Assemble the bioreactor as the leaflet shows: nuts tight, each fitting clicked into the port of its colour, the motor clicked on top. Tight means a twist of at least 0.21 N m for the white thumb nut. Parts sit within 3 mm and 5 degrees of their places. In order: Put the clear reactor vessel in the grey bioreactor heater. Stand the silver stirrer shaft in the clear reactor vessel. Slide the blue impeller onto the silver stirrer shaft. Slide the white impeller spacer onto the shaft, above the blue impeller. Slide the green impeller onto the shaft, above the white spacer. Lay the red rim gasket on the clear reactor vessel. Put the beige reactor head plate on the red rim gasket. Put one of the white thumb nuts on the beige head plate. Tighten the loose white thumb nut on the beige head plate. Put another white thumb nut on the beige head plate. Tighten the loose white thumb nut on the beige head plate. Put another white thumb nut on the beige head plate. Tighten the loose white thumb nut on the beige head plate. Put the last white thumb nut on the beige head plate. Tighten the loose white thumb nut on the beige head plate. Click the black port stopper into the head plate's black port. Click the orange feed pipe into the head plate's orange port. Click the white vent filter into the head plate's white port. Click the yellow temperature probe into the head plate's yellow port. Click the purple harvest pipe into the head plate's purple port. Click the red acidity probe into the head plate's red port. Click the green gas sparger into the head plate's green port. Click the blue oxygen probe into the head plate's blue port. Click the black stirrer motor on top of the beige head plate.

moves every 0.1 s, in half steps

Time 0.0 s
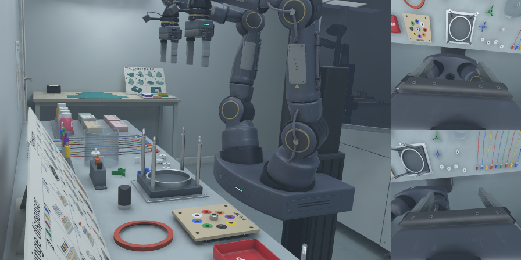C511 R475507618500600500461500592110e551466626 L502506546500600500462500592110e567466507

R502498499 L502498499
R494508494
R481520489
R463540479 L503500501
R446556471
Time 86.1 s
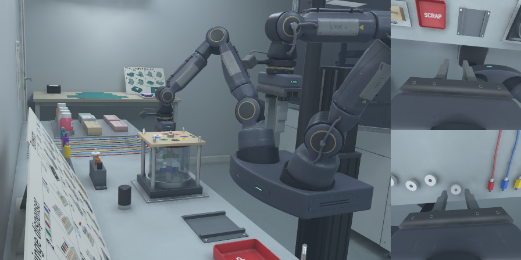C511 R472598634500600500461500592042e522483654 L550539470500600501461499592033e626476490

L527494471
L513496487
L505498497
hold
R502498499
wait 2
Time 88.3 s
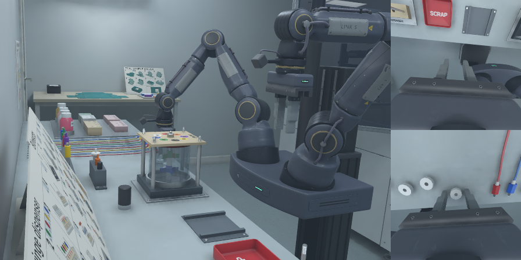C511 R472604634501600500461500592042e518486655 L554538466500600500461500592033e628477490

R500498500500500500460
hold
R503500501500500500466
R503500501
hold
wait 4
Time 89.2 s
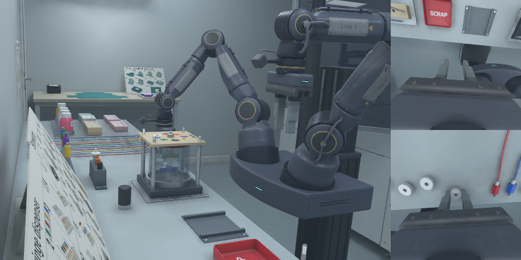C511 R472604634501600500461500592025e518486655 L554538466500600500461500592033e628477490

R501478502501494502500
R503452501501484502500
R503424498500462500500
R504408495499440498500
R505404490500428500500
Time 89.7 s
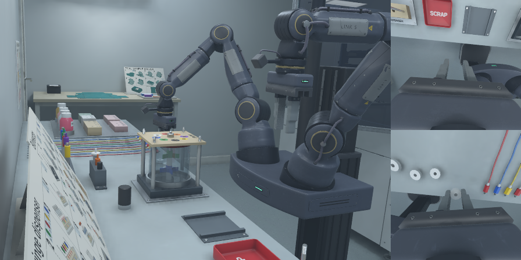C511 R472590634500600500438500579025e528479652 L554538466500600500461500592033e628477490

R506408484500426500500
R506418480500426500500
R510422475499424498500
R513428468499426498500
R512436464500426500500
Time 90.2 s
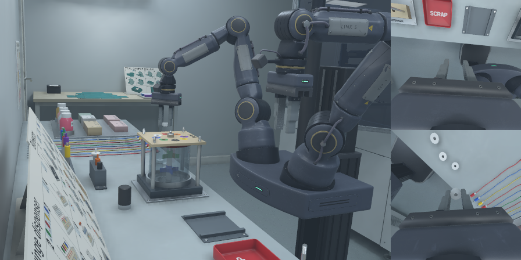C511 R474567627500600500402500520025e541472645 L554538466500600500461500592033e628477490

R514444458500426500500
R517450453500426500500
R520460447500428500500
R522468441500428500500
R523476433499426498500
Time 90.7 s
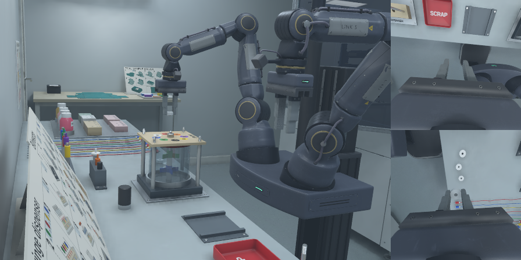C511 R478555614500600501412500453025e547470642 L554538466500600500461500592033e628477490

R525482424499424498500
R526490419500426500500
R529496415498426501500
R528500413497426499500e447516517
R529500415499428498500e429524519
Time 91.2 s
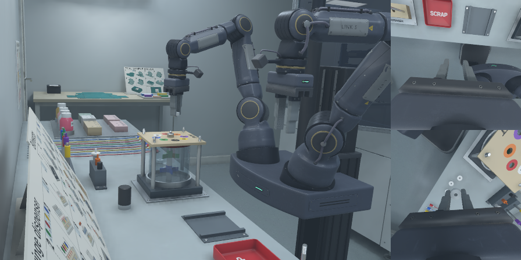C511 R486553591500600500464500407025e539472644 L554538466500600500461500592033e628477490

R529500415500428500500
R529502415498428501500
R527504421498434501500
R523504435500446500500
R514508463499468498500
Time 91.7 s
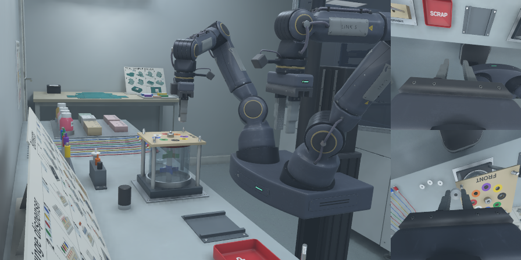C511 R492554570500600501525501403025e518480642 L554538466500600500461500592033e628477490

R508512483499484498500
R504508495
hold
hold
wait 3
R500498504
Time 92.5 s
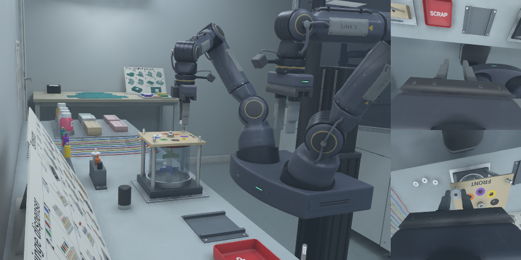C511 R493555568500600500531500405025e515481641 L554538466500600500461500592033e628477490

hold
hold
hold
R503502501
R504506500
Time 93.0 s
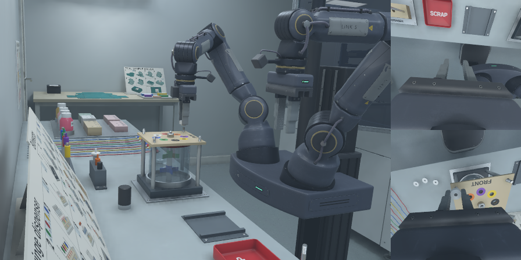C511 R493556568500600500531500405025e515481641 L554538466500600500461500592033e628477490

R504508500
R503508501
R503508501
R503508501
R501508502
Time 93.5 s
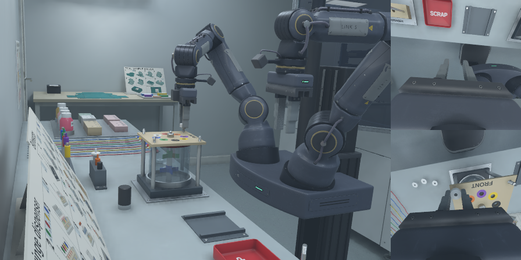C511 R494558568500600500531500405025e514482641 L554538466500600500461500592033e628477490

R502508503
R502510503
R501508502
R503506501
hold
hold
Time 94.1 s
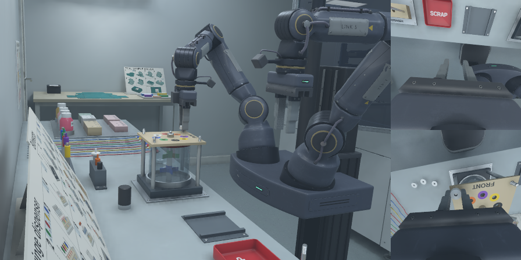C511 R493560568500600500531500405025e513482641 L554538466500600500461500592033e628477490

R501504502500528500500
R501504502500560500500
R503504501500588500500
R503504501500602500500
R503504501500610500500e518486491
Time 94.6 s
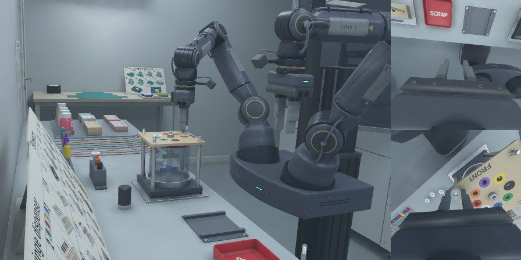C511 R493560568500600500473500404025e517479639 L554538466500600500461500592033e628477490

R503504501500610500500
R503504501500610500500
R503504501500612500500
R503504501500614500500
R503504501500612500500
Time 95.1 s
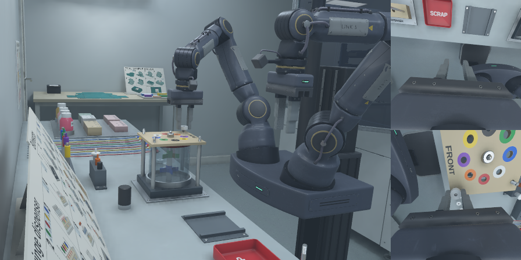C511 R493560568500600500404500473025e522475636 L554538466500600500461500592033e628477490

R503504501500612500500
R503504501500610500500
R503504501500612500500
R503504501500612500500e503498493
R503504501500612500500
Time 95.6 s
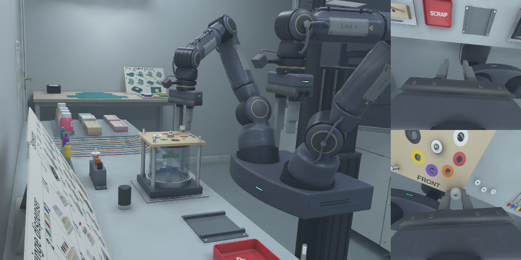C511 R494560568500600500427500568025e525473634 L554538466500600500461500592033e628477490

R503504501500614500500
R503504501500612500500
R503504501500610500500
R503504501500612500500
R501504502500612500500
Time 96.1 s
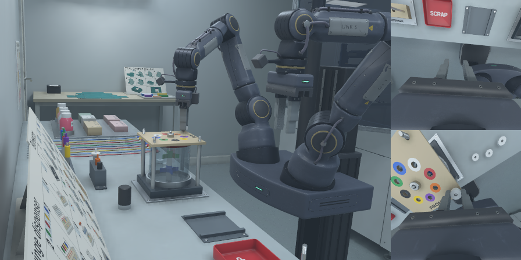C511 R494560568500600500522500598025e527472632 L554538466500600500461500592033e628477490

R501504502500612500500
R501504502498612501500
R501504502498612501500
R501504502500610500500
R501504502500614500500
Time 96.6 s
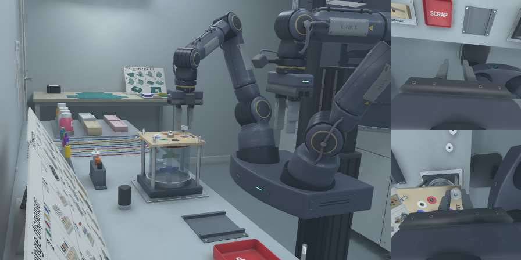C511 R494560568500600500595500532025e529471630 L554538466500600500461500592033e628477490

R501504502498610501500
R501504502500588500500
R501504502500562500500e496500500
R501504502500534500500
R501504502500512500500
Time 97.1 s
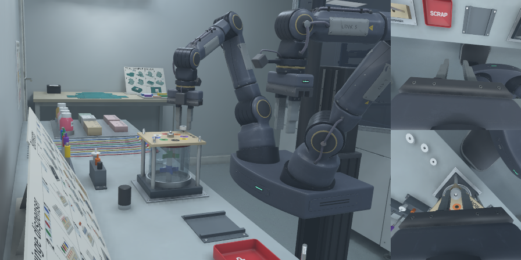C511 R493560568500600500593500464025e530470630 L554538466500600500461500592033e628477490

hold
hold
R501500502
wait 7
R501500502500500500515
R501500502500500500512
hold
hold
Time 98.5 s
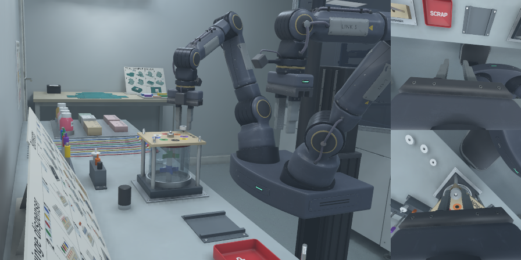C511 R493560568500600500593500463033e530470630 L554538466500600500461500592033e628477490

hold
hold
R501498502500494500500
R501500502500468500500
R503502501500440500500
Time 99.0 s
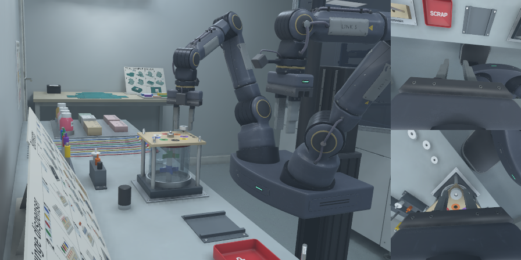C511 R493560568500600500598500479037e530471630 L554538466500600500461500592033e628477490

R503502501498414501500
R501500502498398501500
R501498502500390500500
R501498502500390500500
R501500502500392500500
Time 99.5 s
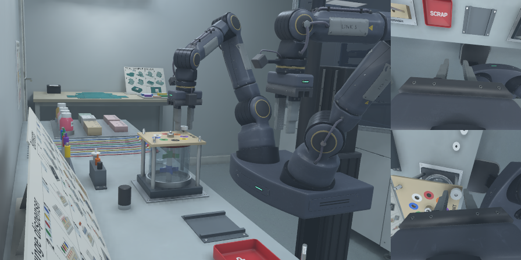C511 R493561568500600500579500561037e528471631 L554538466500600500461500592033e628477490

R502500503500392500500
R501498502500390500500
R501498502500390500500
R501500502500388500500e487508509
R503500501500390500500
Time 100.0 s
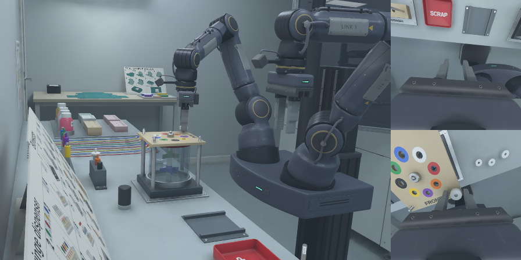C511 R493561568500600500479500598037e526472633 L554538466500600500461500592033e628477490

R501498502500390500500
R501498502500388500500
R501500502500390500500
R503500501500388500500
R504498502500392500500
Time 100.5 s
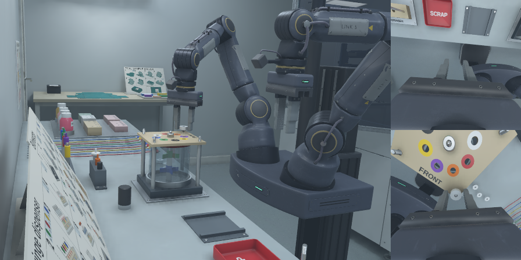C511 R494561567500600500405500532037e524474634 L554538466500600500461500592033e628477490

R502498503500392500500e486510511
R501498502500390500500
R501500502500392500500
R501500502498390501500
R503498501500390500500
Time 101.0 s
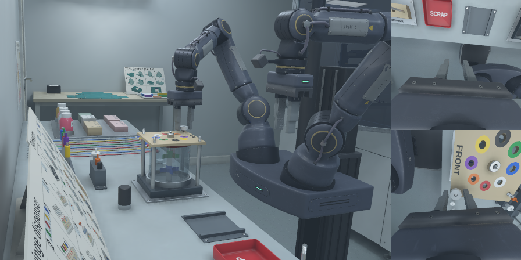C511 R493561568500600500424500435037e520476637 L554538466500600500461500592033e628477490

R503498501500390500500e479514511
R501500502500390500500
R501500502500390500500
R501498502500396500500
R501498502498418501500
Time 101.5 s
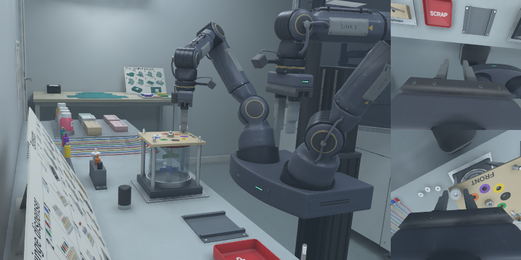C511 R493560568500600500513500401037e515480640 L554538466500600500461500592033e628477490

R501500502498442501500
R503500501500470500500
hold
R501498502
hold
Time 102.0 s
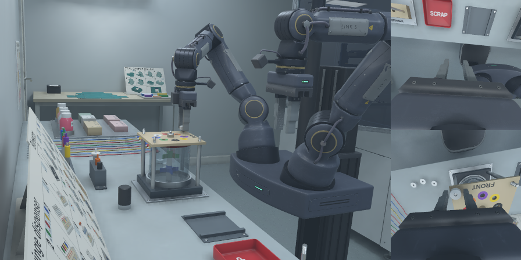C511 R493560568500600500532500405037e513482641 L554538466500600500461500592033e628477490

R502498503500502500463
hold
hold
hold
hold
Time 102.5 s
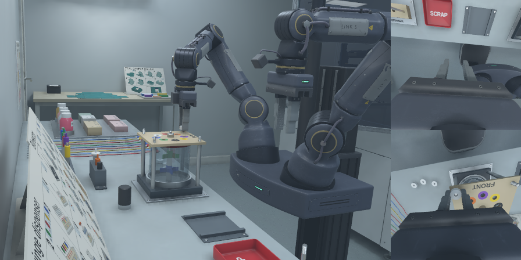C511 R493560568500600500531500405026e513482641 L554538466500600500461500592033e628477490

hold
R503500501500506500500
R503500501500532500500e503498498
R501500502500560500500
R501500502500584500500
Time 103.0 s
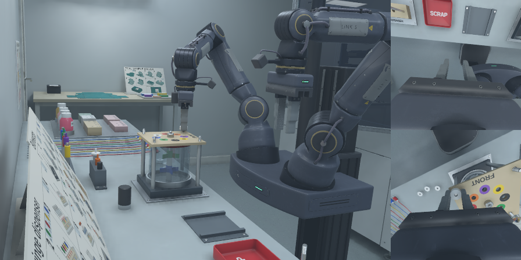C511 R494560568500600500500500400025e515481640 L554538466500600500461500592033e628477490

R501500502500602500500
R501500502501608502500
R501500502501610502500
R501500502500610500500
R501500502498612501500
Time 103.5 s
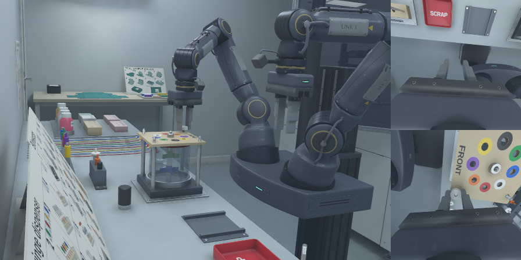C511 R494560568500600500415500447025e520476637 L554538466500600500461500592033e628477490

R501500502500610500500e510492494
R501500502500612500500
R501500502500612500500
R501500502500610500500
R501500502500610500500
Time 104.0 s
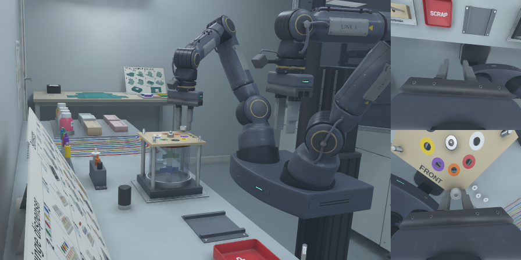C511 R493560568500600500407500537025e524474634 L554538466500600500461500592033e628477490

R501500502500610500500
R501500502500610500500
R501500502500610500500
R501500502500608500500
R501500502500608500500
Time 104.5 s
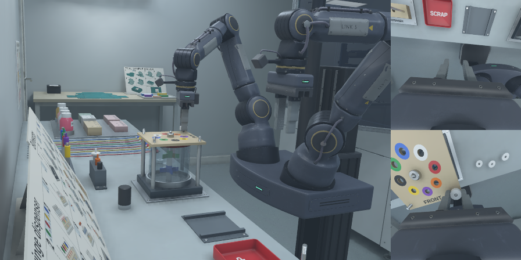C511 R493560568500600500494500600025e527472632 L554538466500600500461500592033e628477490

R501500502500608500500e502498496
R501500502500610500500
R501500502500612500500
R501500502500612500500
R501500502500610500500
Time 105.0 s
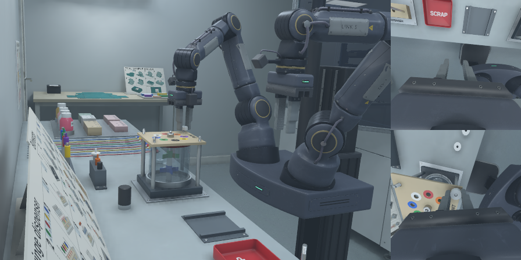C511 R493561568500600500583500556025e528471631 L554538466500600500461500592033e628477490

R501500502500610500500
R501500502500608500500
R501500502500606500500
R501500502500584500500
R501500502500558500500
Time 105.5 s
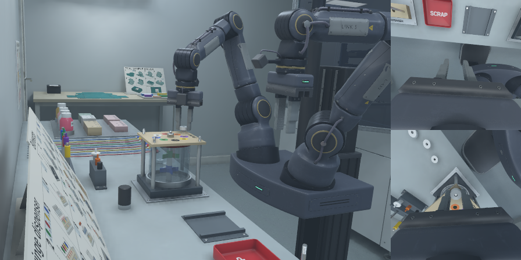C511 R493561568500600500596500470025e530470629 L554538466500600500461500592033e628477490

R501500502500528500500
hold
hold
R501500502500500500514
R501500502500500500512
hold
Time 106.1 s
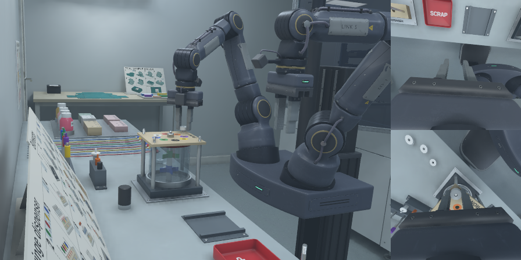C511 R493561568500600500593500463025e530470629 L554538466500600500461500592033e628477490

hold
hold
R503498501500482500500
R503498501500454500500
R501500502500426500500
